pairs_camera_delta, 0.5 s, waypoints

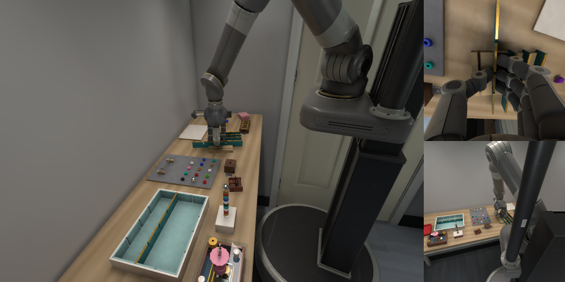R 23 -2 923, 5 81 59, 2 -59 81, 3, tips 0 -14 176, 30 12 178, 0 12 178, -30 13 177. Camera 485, -5 -88 -48

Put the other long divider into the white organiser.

position x=-2 y=-34 z=-22 rotation rx=+0.0 ry=-0.3 rz=-0.1 grip=-3 thumb thumb_x=+0 thumb_y=+16 thumb_z=-7 index index_x=+0 index_y=-9 index_z=-3 middle middle_x=+0 middle_y=-8 middle_z=-3 ring ring_x=+0 ring_y=-7 ring_z=-2
